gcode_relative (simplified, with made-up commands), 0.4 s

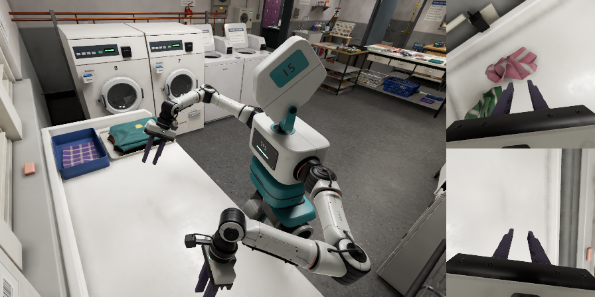R 602 -205 1061, 47 27 -84, 86 6 50, 39. L 538 405 1029, 31 11 -94, -8 -99 -14, 39. Base. Camera 627 686 1731, -33 -76 -57, -93 36 6

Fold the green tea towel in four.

T2 G91 G1 X-4.5 Y69.3 Z-22.7 A-2.0 B0.7 C15.8 S39.0
